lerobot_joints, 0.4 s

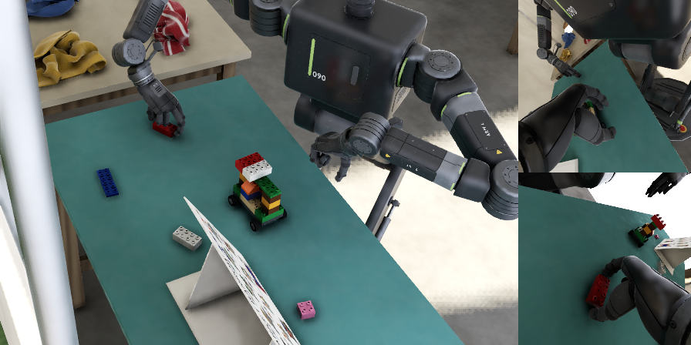R joints 83 106 -112 113 122 -60 -104, 198 -421 26, 0 0 -100, 1 100 0, 77, tips 15 1 124, 24 92 125, 6 93 125, -10 40 66, -22 39 60. L joints 81 53 -82 140 101 -62 -31, 220 81 152, 0 0 -100, 41 91 0, 44, tips 15 -17 124, 23 -76 126, 7 -77 125, -10 -40 66, -21 -40 59. Torso joints 257. Base. Camera 1445 511 1341, -65 -33 -69, -52 85 8
{"right_j1.pos": 82.8, "right_j2.pos": 106.4, "right_j3.pos": -111.7, "right_j4.pos": 112.7, "right_j5.pos": 122.4, "right_j6.pos": -60.4, "right_j7.pos": -103.6, "right_grip.pos": 80, "right_thumb_x.pos": 15.2, "right_thumb_y.pos": 0.8, "right_thumb_z.pos": 124.2, "right_index_x.pos": 23.6, "right_index_y.pos": 92.3, "right_index_z.pos": 125.4, "right_middle_x.pos": 6.4, "right_middle_y.pos": 92.7, "right_middle_z.pos": 124.9, "right_ring_x.pos": -10.1, "right_ring_y.pos": 39.7, "right_ring_z.pos": 65.6, "right_little_x.pos": -21.7, "right_little_y.pos": 38.5, "right_little_z.pos": 59.5, "left_j1.pos": 80.6, "left_j2.pos": 52.7, "left_j3.pos": -82.3, "left_j4.pos": 140.4, "left_j5.pos": 100.5, "left_j6.pos": -61.7, "left_j7.pos": -31.0, "left_grip.pos": 46, "left_thumb_x.pos": 15.0, "left_thumb_y.pos": -17.5, "left_thumb_z.pos": 124.3, "left_index_x.pos": 23.4, "left_index_y.pos": -76.0, "left_index_z.pos": 125.6, "left_middle_x.pos": 6.6, "left_middle_y.pos": -76.5, "left_middle_z.pos": 125.2, "left_ring_x.pos": -9.7, "left_ring_y.pos": -40.1, "left_ring_z.pos": 66.0, "left_little_x.pos": -21.2, "left_little_y.pos": -39.6, "left_little_z.pos": 59.3, "t1.pos": 257.0, "forward.pos": 0.0, "left.pos": 0.0, "turn_left.pos": 0.0}

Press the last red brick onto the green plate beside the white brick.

{"right_j1.pos": 82.4, "right_j2.pos": 105.8, "right_j3.pos": -112.7, "right_j4.pos": 112.2, "right_j5.pos": 122.6, "right_j6.pos": -59.2, "right_j7.pos": -104.3, "right_grip.pos": 75, "right_thumb_x.pos": 15.2, "right_thumb_y.pos": 4.7, "right_thumb_z.pos": 124.2, "right_index_x.pos": 23.6, "right_index_y.pos": 89.3, "right_index_z.pos": 125.4, "right_middle_x.pos": 6.4, "right_middle_y.pos": 89.7, "right_middle_z.pos": 124.9, "right_ring_x.pos": -10.2, "right_ring_y.pos": 39.7, "right_ring_z.pos": 65.7, "right_little_x.pos": -21.1, "right_little_y.pos": 38.7, "right_little_z.pos": 58.9, "left_j1.pos": 80.6, "left_j2.pos": 52.7, "left_j3.pos": -82.3, "left_j4.pos": 140.4, "left_j5.pos": 100.5, "left_j6.pos": -61.7, "left_j7.pos": -31.1, "left_grip.pos": 46, "left_thumb_x.pos": 15.0, "left_thumb_y.pos": -17.0, "left_thumb_z.pos": 124.3, "left_index_x.pos": 23.4, "left_index_y.pos": -75.9, "left_index_z.pos": 125.6, "left_middle_x.pos": 6.7, "left_middle_y.pos": -76.6, "left_middle_z.pos": 125.1, "left_ring_x.pos": -9.7, "left_ring_y.pos": -40.1, "left_ring_z.pos": 65.9, "left_little_x.pos": -21.4, "left_little_y.pos": -39.5, "left_little_z.pos": 58.8, "t1.pos": 257.0, "forward.pos": 0.1, "left.pos": 0.1, "turn_left.pos": 0.0}
